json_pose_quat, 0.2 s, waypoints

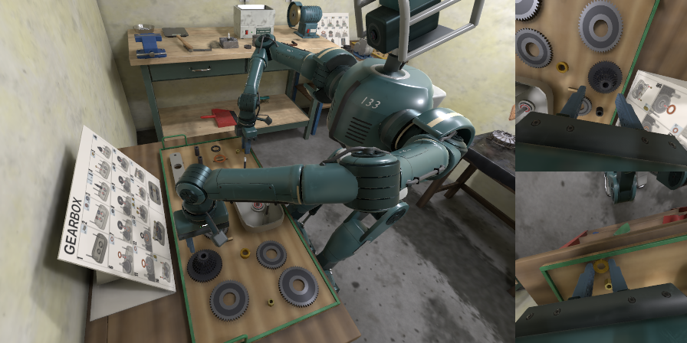R 324 -287 24, 0 0 -100, 0 100 0, 27. L 586 156 118, -1 0 -100, 100 0 -1, 55. Base. Camera 622 505 676, -31 -67 -68, -93 36 7
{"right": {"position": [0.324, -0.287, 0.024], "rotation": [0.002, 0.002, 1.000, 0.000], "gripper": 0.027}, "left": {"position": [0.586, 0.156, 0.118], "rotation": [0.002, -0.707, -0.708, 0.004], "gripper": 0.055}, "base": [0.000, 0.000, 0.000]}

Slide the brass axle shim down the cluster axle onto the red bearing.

{"right": {"position": [0.324, -0.287, 0.023], "rotation": [0.003, 0.002, 1.000, 0.001], "gripper": 0.000}, "left": {"position": [0.594, 0.159, 0.103], "rotation": [0.001, -0.707, -0.707, 0.001]}}
